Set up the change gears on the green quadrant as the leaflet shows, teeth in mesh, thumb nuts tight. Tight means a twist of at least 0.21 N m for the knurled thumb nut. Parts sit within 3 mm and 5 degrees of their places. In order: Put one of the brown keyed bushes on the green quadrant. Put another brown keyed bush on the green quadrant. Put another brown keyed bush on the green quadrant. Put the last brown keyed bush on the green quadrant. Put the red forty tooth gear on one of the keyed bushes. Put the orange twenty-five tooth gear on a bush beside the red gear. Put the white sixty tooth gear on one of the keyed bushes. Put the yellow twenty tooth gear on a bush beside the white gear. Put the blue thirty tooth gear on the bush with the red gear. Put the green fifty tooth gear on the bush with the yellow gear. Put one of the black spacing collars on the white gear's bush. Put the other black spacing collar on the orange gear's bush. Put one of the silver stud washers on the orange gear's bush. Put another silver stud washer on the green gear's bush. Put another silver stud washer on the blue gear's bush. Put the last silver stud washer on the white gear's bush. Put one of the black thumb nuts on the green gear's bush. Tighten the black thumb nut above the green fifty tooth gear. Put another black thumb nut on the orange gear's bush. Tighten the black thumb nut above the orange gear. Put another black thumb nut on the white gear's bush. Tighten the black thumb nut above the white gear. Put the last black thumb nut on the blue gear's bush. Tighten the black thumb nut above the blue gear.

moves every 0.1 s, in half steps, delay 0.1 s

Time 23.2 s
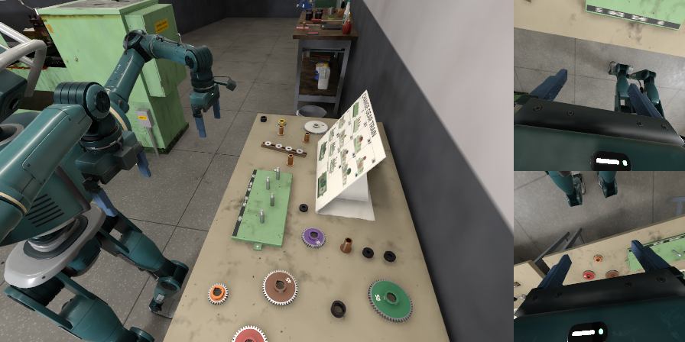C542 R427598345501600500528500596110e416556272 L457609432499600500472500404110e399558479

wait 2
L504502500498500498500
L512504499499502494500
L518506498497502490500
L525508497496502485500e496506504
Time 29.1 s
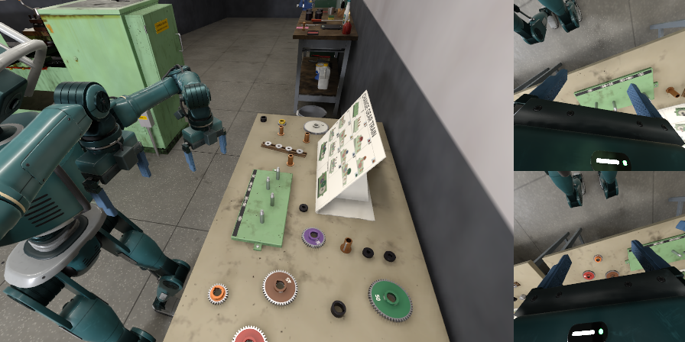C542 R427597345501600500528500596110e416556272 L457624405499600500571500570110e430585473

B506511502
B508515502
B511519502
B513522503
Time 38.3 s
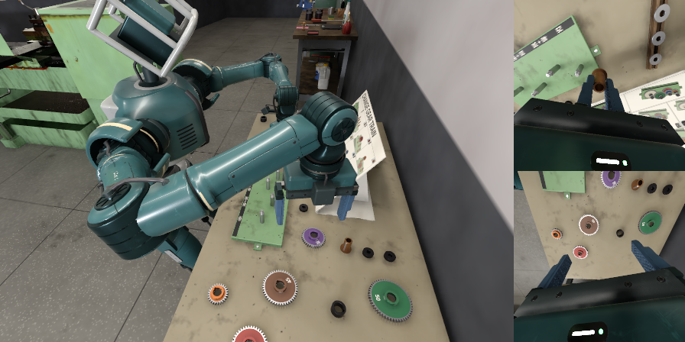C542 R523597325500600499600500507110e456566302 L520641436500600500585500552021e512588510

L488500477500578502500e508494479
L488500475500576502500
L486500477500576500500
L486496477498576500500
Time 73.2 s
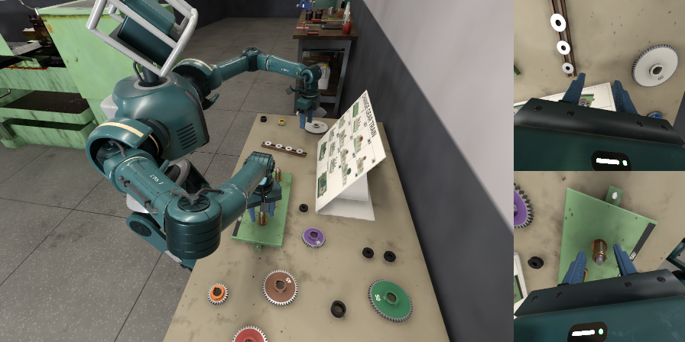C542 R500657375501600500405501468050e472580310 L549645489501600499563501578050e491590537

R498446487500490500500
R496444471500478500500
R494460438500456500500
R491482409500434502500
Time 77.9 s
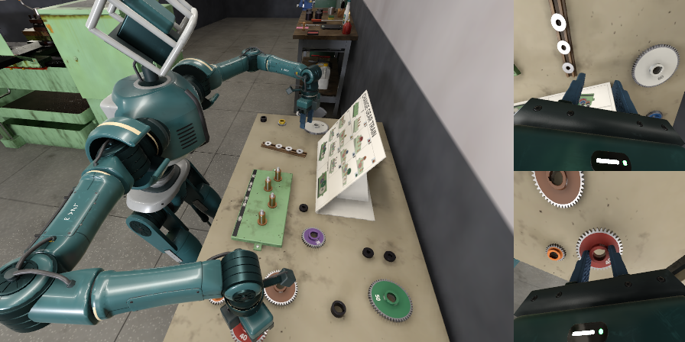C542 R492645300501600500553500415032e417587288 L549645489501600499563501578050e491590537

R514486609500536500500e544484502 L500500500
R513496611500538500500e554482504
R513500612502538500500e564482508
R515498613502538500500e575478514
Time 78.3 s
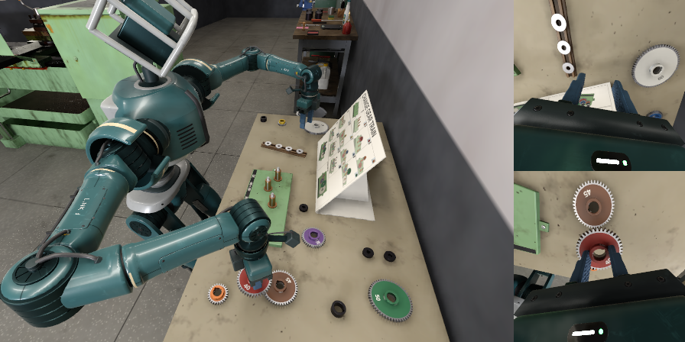C542 R495644324501600500528500404032e429583289 L549644489501600499563501578050e491589537

R512498614500538500500e582480520
R513498612500536500500e586478527
R513498612502536500500e591476536
R513498612502538500500e595476547
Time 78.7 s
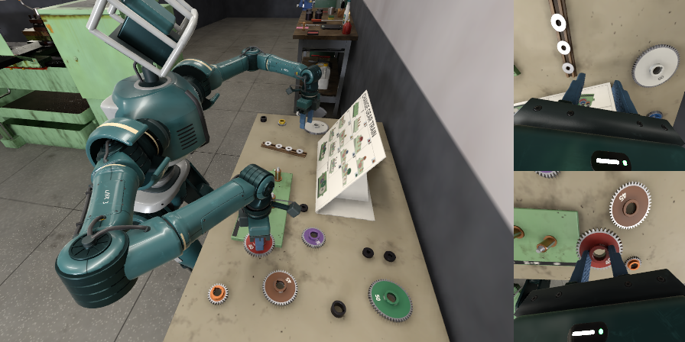C542 R498644349500600500500500400032e448578295 L549644489501600499563501578050e491589537

R513498612500538500500e595480555
R513496611500538500500e592482563
R515496611500538498500e588484572
R515498613500538498500e583488577
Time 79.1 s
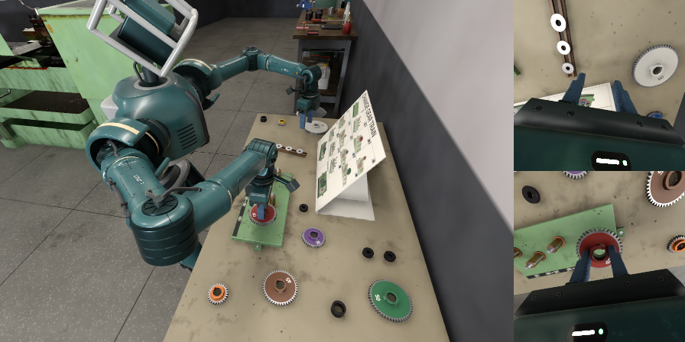C542 R501644374500600499472499404032e469574308 L549645489501600499563501578050e491589537

R513498612502538500500e577488588
R513498612502538500500e568490591
R514498609500536500500e561492597
R513498600500534500500
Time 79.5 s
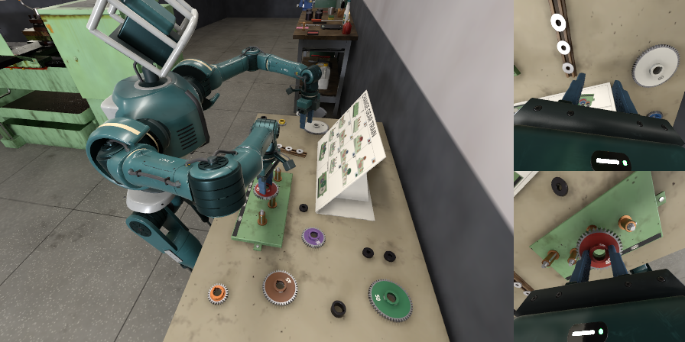C542 R504644399500600499446499416032e484572329 L549644489501600499563501578050e491589537

R512500588500528498500
R507504560500518498500
R504504533502510500500
R504500513502504500500
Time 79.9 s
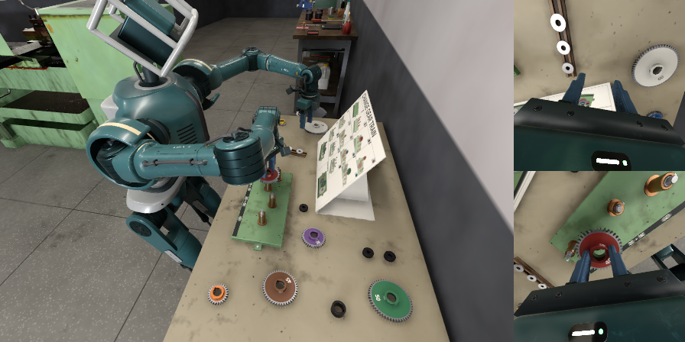C542 R505645413500600500434500425032e490573342 L549645489501600499563501578050e491589537

R502498502
hold
hold
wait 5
R500516498500502500500
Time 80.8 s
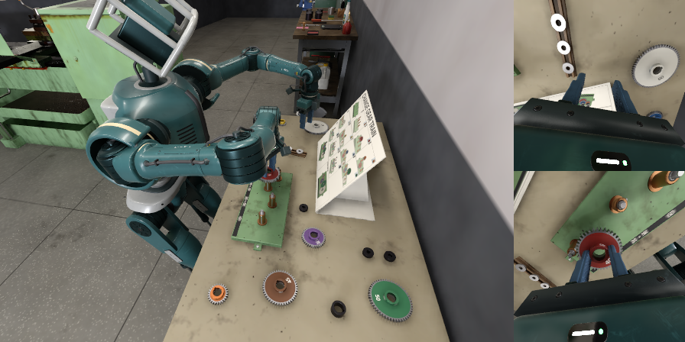C542 R506645413500600500434500425032e490573342 L549645489501600499563501578050e491589537

R500534498
R500534500
R500526500500500498500
R498532500
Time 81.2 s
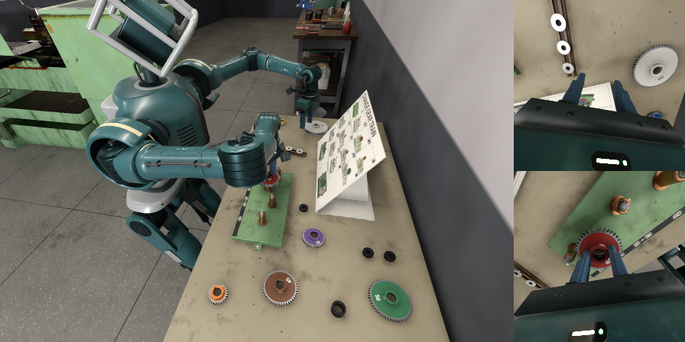C542 R506652413500600500433500426032e491576343 L549645489501600499563501578050e491589537

R498542500
R500540500
R500528500
R500512500
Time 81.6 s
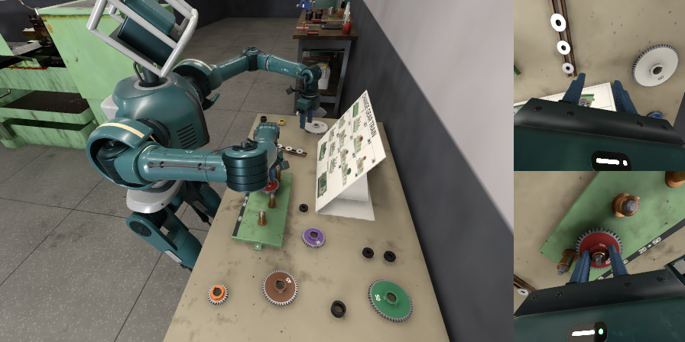C542 R506660413501600500433501426032e492581344 L549645489501600499563501578050e491589537

R500502498
hold
hold
hold
R500502500500500500517
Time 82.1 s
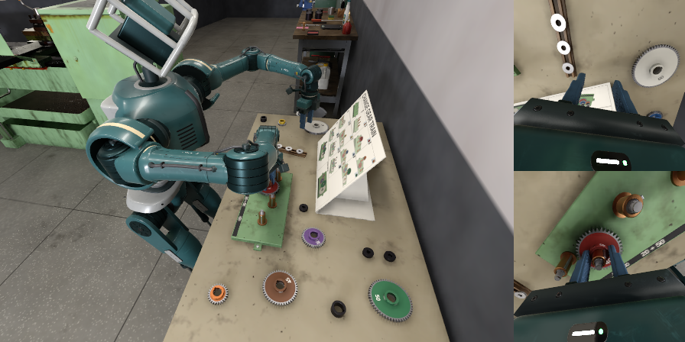C542 R506661413501600500433501426032e492581344 L549645489501600499563501578050e491589537

hold
hold
hold
hold
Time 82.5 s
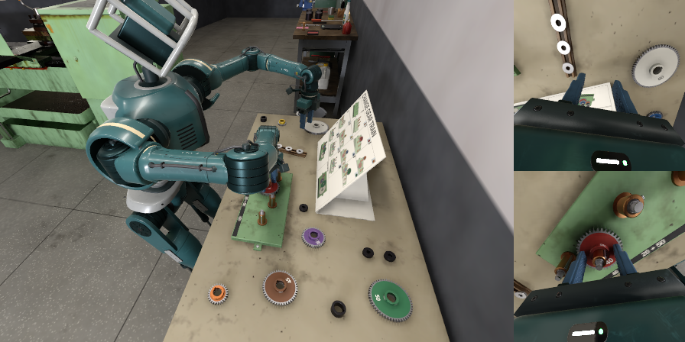C542 R506661413501600500433501426049e492581344 L549645489501600499563501578050e491589537

hold
R498482500
R498458498
R499436494
R493432482500502500500
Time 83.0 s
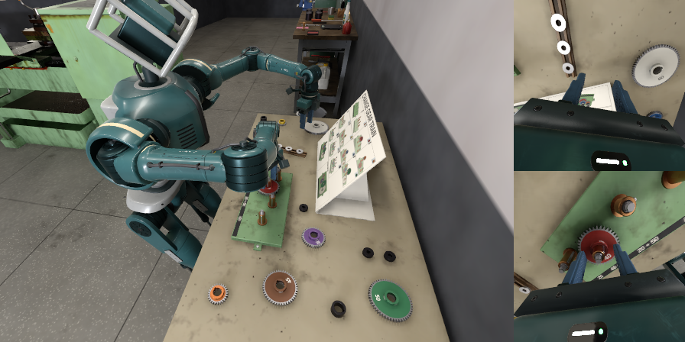C542 R506653412501600500433501426049e491577342 L549645489501600499563501578050e491589537

R479450449500504502500
R468474414500506502500e459476419
R461490397500508500500e445482404
R457498394500508500500e435492402
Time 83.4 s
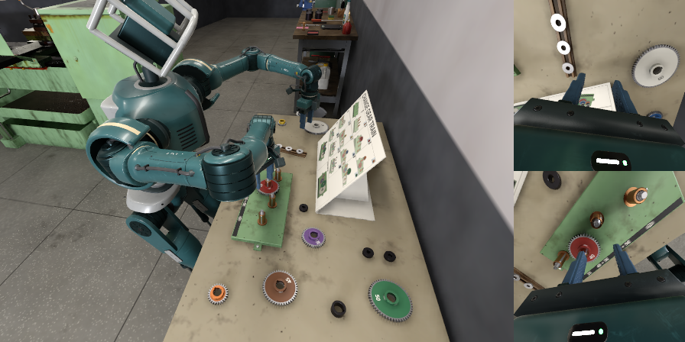C542 R499646396501600500430501429049e482571326 L549644489501600499563501578050e491589537

R458500392500508502500
R460500392498508502500
R460500392498506502500
R460502392500506502500
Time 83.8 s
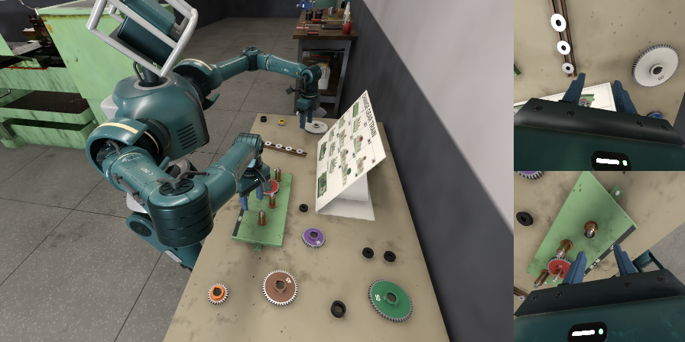C542 R490646373500600500426500433049e464573305 L549645489501600499563501578050e491589537

R460502392500508500500
R458500392498508500500e375524441
R458500392498506502500
R460502392498506502500
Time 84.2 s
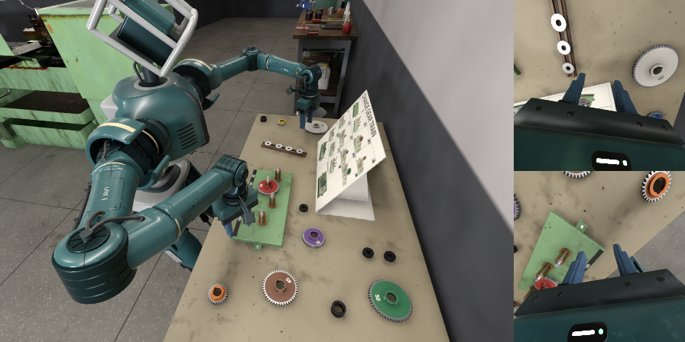C542 R481646349500600500422501437049e435579290 L549645489501600498563501578050e491589537

R460510392498506500500
R461520395498506500500
R465534406498506502500
R470542421
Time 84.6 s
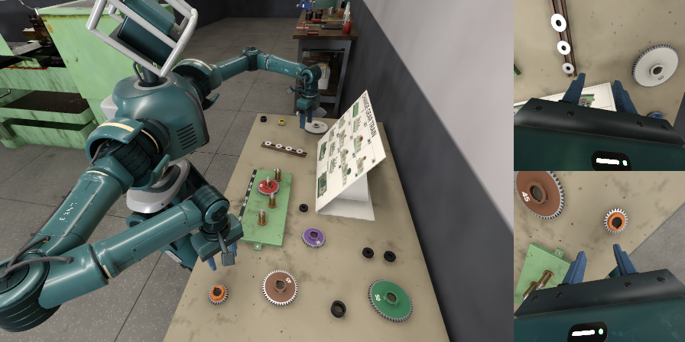C542 R472650327501600500419501441049e408591288 L549644489501600499563501578050e491589537

R480536445
R490524469
R497512485
hold
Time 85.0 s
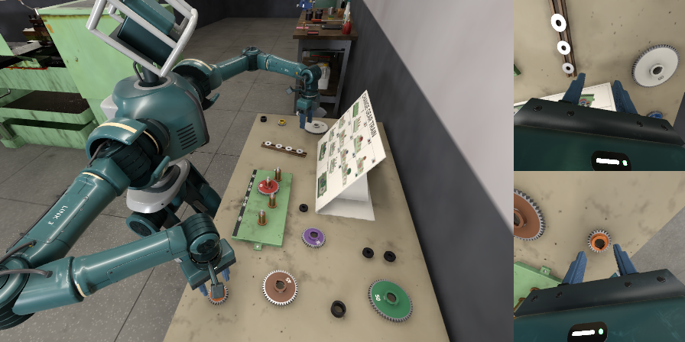C542 R469656319500600500419500441049e401594290 L549645489501600499563501578050e491589537

hold
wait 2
R500524502
R500548502502498498500
R500550500
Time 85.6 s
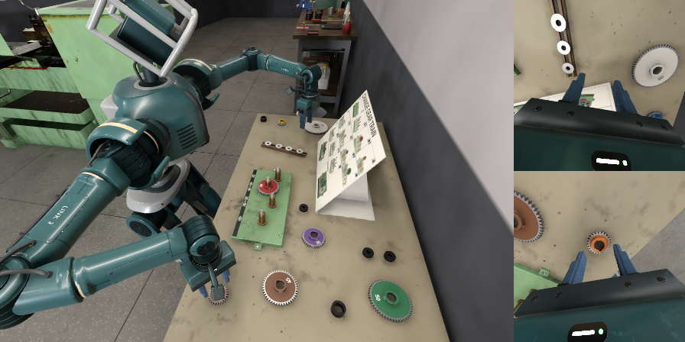C542 R469660319500600500419500441049e401594290 L549645489501600499563501578050e491589537

R500540500500498500500
R500522500
hold
hold
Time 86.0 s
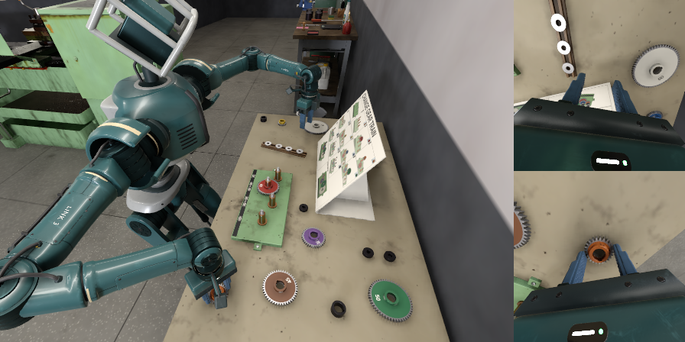C542 R469667319500600500420500440049e403593289 L549645489501600499563501578050e491589537

R500500500500500500460
R500500500500500500460
R500500500500500500460
R500500500500500500460
hold
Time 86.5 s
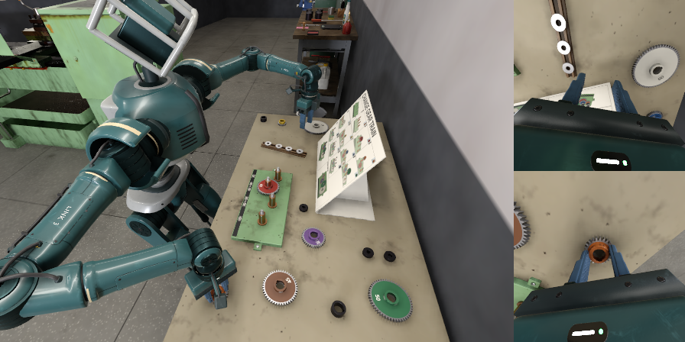C542 R469667319500600500420500440032e403593289 L549645489501600499563501578050e491589537

hold
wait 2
R500478500
R502454502
R504426509500496500500
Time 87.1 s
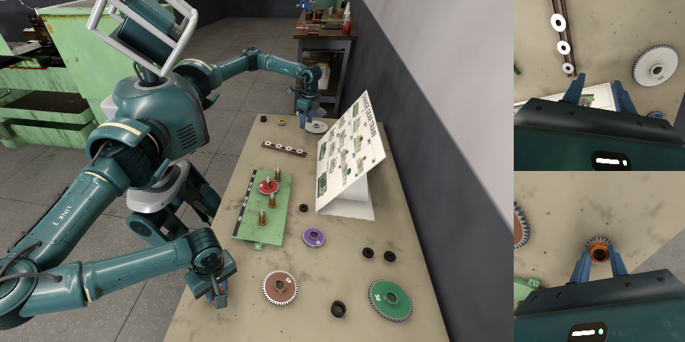C542 R469663319500600500420500440032e402593289 L549645489501600499563501578050e491589537

R510408520500488500500
R521418549500470500500
R532444577500452500500
R541472595500440500500
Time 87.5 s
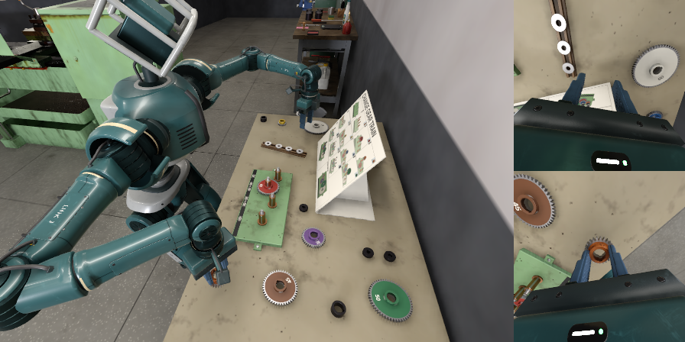C542 R473646327501600500431500428032e411589288 L549644489501600499563501578050e491589537

R545490604502434500500e629448505
R546498609502432500500e641444521
R547500607502434498500
R547500607502434498500
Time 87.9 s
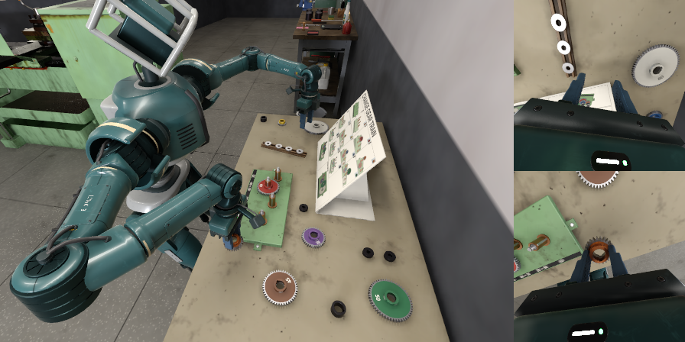C542 R483644350500600500474500403032e441578292 L549645489501600499563501578050e491589537

R547500607502434498500
R546500609500434500500
R548500609500434500500e611486580
R549500607502432498500e597490590
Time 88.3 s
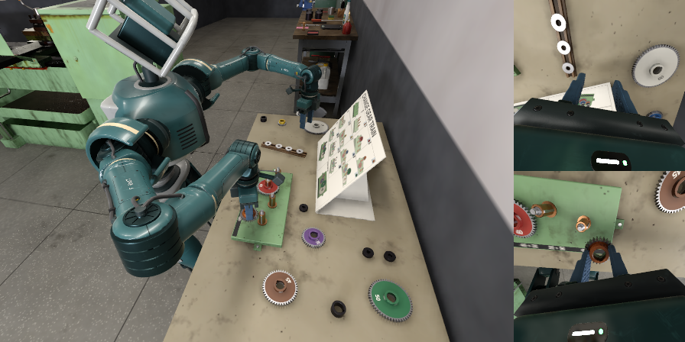C542 R492644374500600499524499403032e468574308 L549644489501600499563501578050e491589537

R547500607502432498500e584496592
R549500607502434498500e575504596
R549500607502434498500e565508598
R549500607502434498500
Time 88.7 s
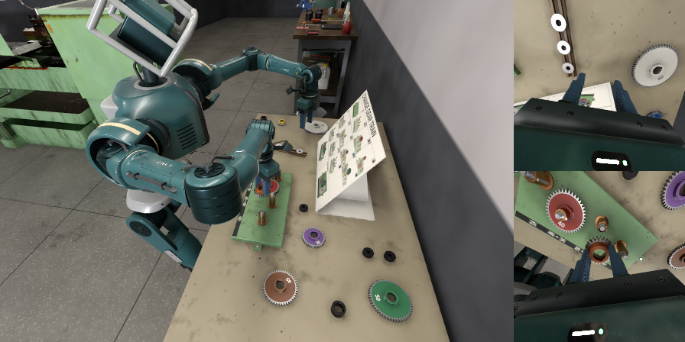C542 R503644397500600500569500427032e485574329 L549645489501600499563501578050e491589537

R549500605500434498500
R544502598500440498500
R541502585500448498500
R529504559502466500500
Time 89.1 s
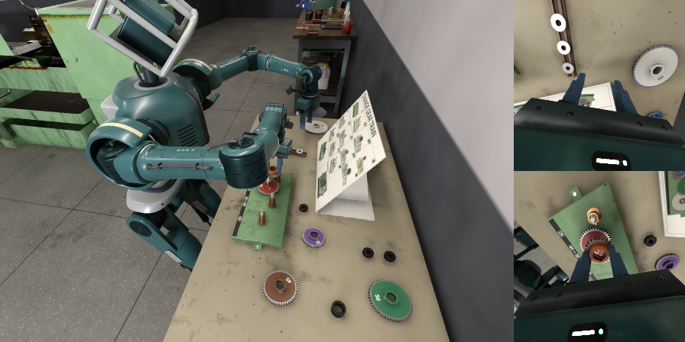C542 R512644419500600500594500467032e494578350 L549645489501600499563501578050e491589537

R518506534502482500500
R510504512
R504500503500498498500
hold
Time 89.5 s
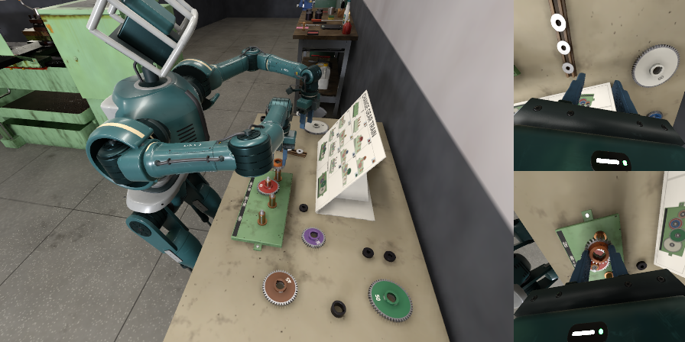C542 R515645426500600500598500479032e495579355 L549645489501600499563501578050e491589537

hold
R502500498
hold
hold
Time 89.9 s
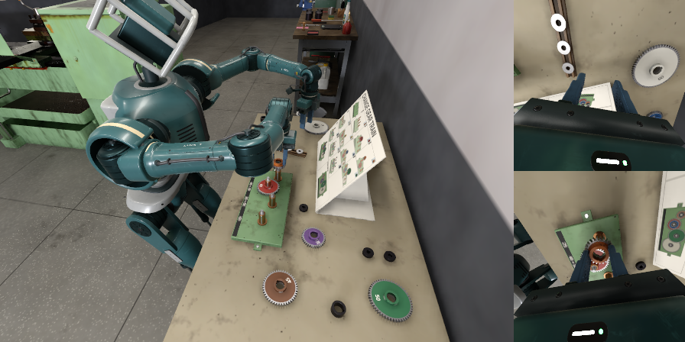C542 R515645426500600500598500479032e495579355 L549645489501600499563501578050e491589537

hold
R500516500
R502530500
R502532502
R500526502
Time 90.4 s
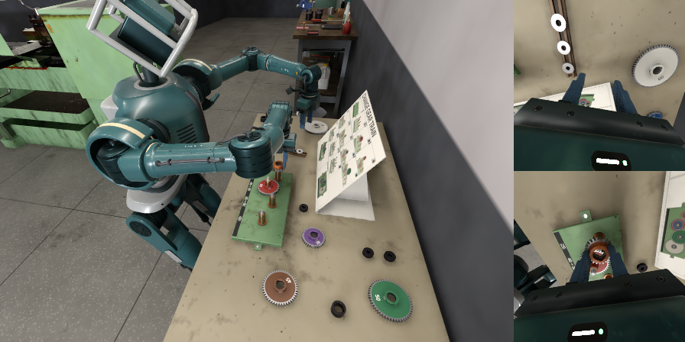C542 R516649426500600500598500479032e495582355 L549645489501600499563501578050e491589537

R500528500
R502530500
R502528500
R500520498
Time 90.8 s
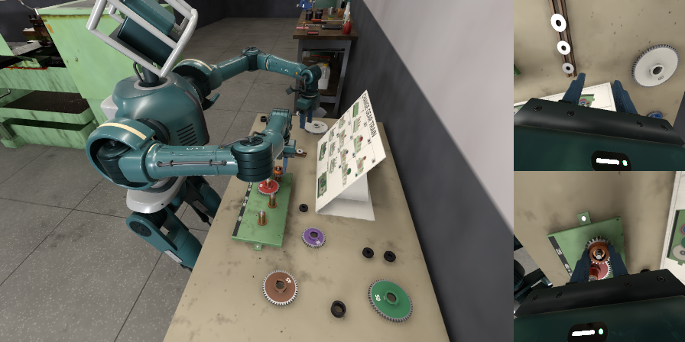C542 R516656426500600500598500479032e495586356 L549644489501600499563501578050e491589537

R500510498
R502504500
hold
hold
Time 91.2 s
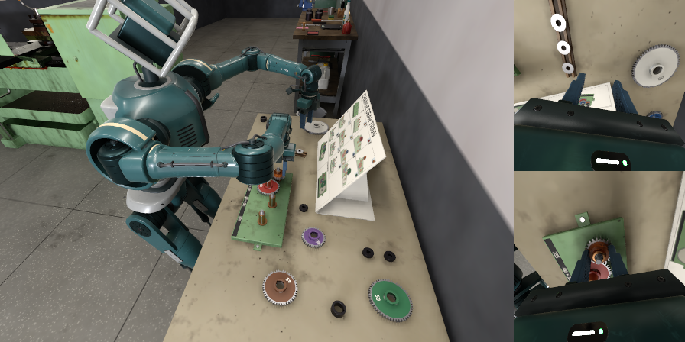C542 R516658426500600500598500479032e495587356 L549644489501600499563501578050e491589537

hold
R502500500498498498500
hold
R502502500
R502504502
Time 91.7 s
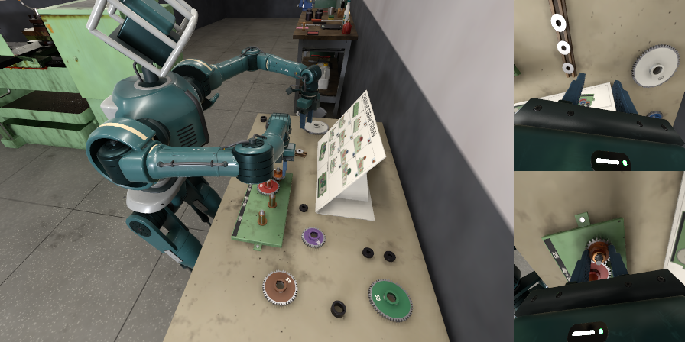C542 R516658426501600499598499480032e495586356 L549644489501600499563501578050e491589537

R502506502
R502506502
R502510500
R502514500
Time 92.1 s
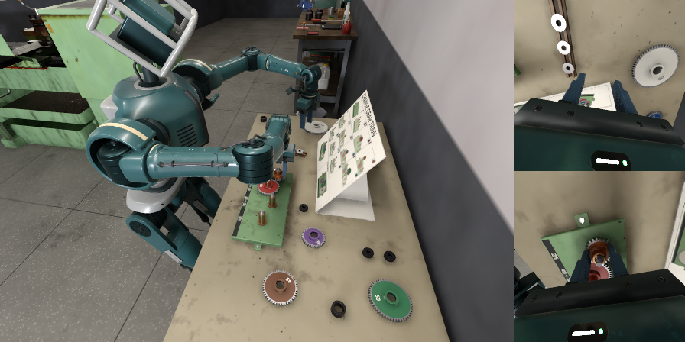C542 R516660426501600499598499480032e496587357 L549644489501600499563501578050e491589537

hold
hold
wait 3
R502502500500500500518
hold
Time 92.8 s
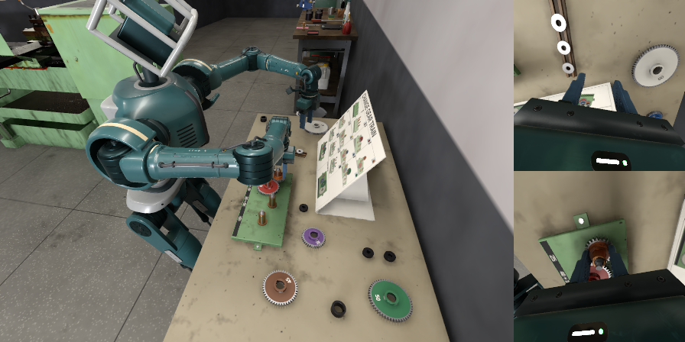C542 R516661426501600499598499480032e496588357 L549644489501600499563501578050e491589537

hold
R498500502
hold
hold
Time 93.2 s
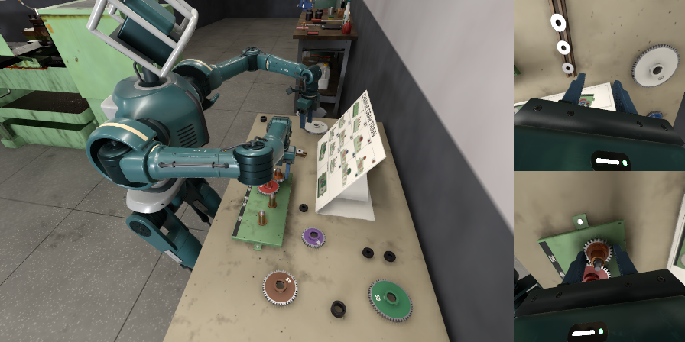C542 R516661426501600500598499480050e496588357 L549645489501600499563501578050e491589537

hold
hold
R500480500 L509504516500486500500
R500456498 L520506534500466500500
R500432492500502500500 L532510555500446500500
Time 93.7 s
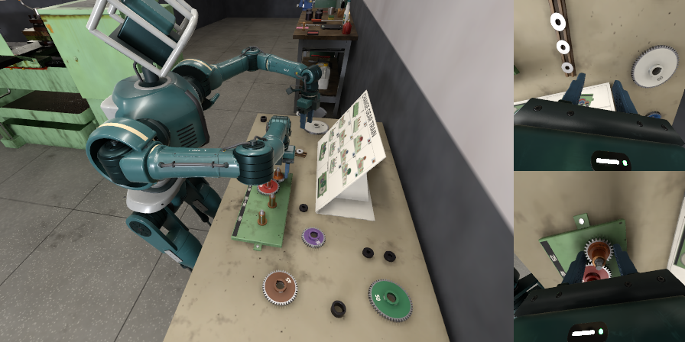C542 R516658426501600499598499480050e495586356 L550645491501600499557501582050e491590538

R498424477500506500500 L543514572500430500500
R493444440500516500500 L548518579500422500500
R490470402500526500500e473470407 L550520581500420500500
R490488384500530500500e464482393 L548528581500430500500
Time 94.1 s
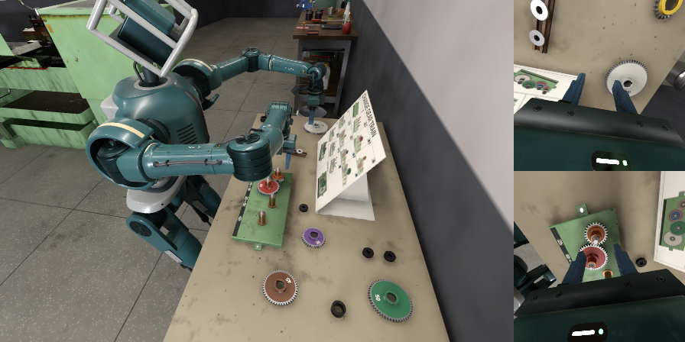C542 R515645417501600500596499472050e492578343 L560648507500600498507502600050e491591537

R488498382500532500500e457488398 L544534576500444500500
R488502382500532502500 L532532555502466500500
R488500382500532502500 L519524530502488498500
R486500381500532502500 L510512512
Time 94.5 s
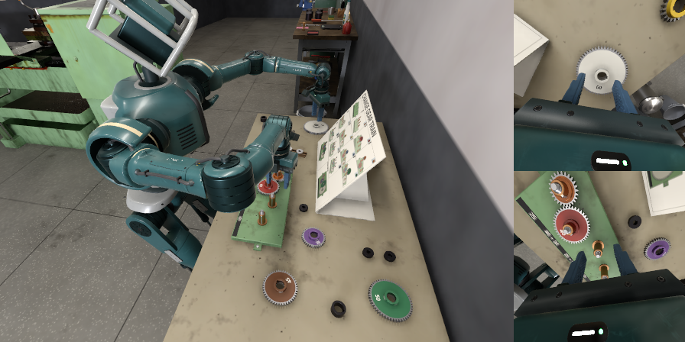C542 R512644391501600500586499450050e480576321 L568655521500600498471502596050e495593534

R486500381500532500500
R488502382498532500500
R488502382498532502500 L500500500500500500500
R490500382500532502500e420508442
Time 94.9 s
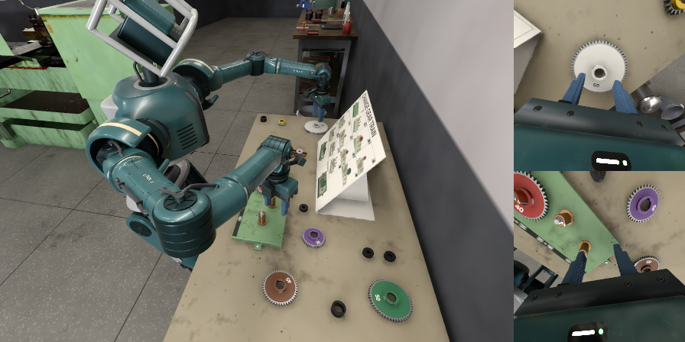C542 R509644365501600500571499430050e463578303 L569656522501600499471501596050e495594534

R490500384500530500500e415506447
R488500384498530500500e417510455
R488500382498532500500e421512464
R488500382500532500500
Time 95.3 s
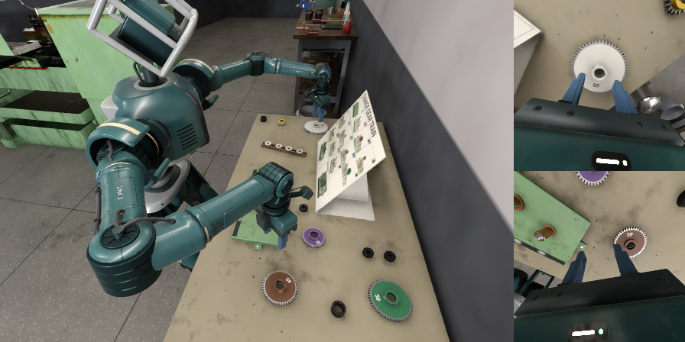C542 R507644339501600500553499415050e445581293 L569656522501600499471501596050e495594534

R488500384500530502500
R489500390498530502500
R492500405498526500500
R495500432500518500500
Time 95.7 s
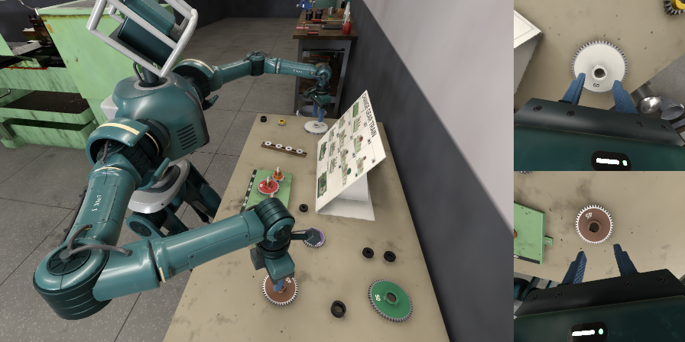C542 R504644314501600500532500405050e432584289 L569656522501600499471501596050e495594534

R497500461500510500500
R499500484 L500500500
R499500496498502500500
R500500500
